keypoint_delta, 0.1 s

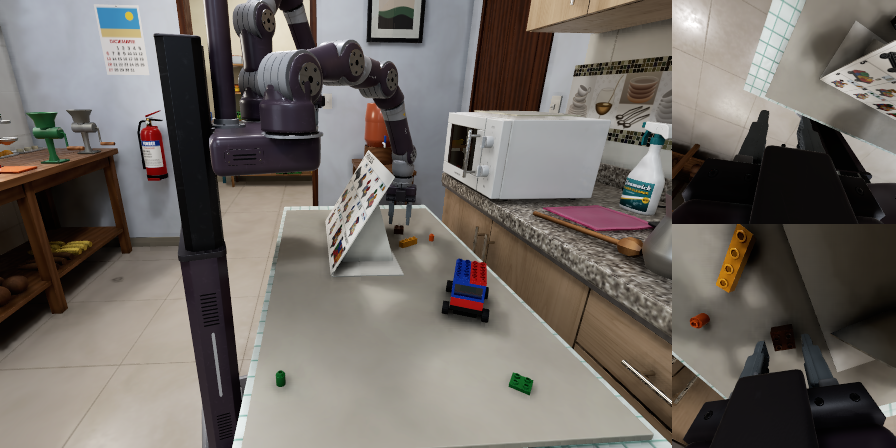R 218 405 1148, 0 100 0, -98 0 21, 45. L -87 124 1364, 0 100 0, 33 0 -94, 40. Base. Camera 1262, 0 34 94, 100 -1 0

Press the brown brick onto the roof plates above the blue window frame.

R500520499500500500500500500 L500500500500500500500500500 B500500500
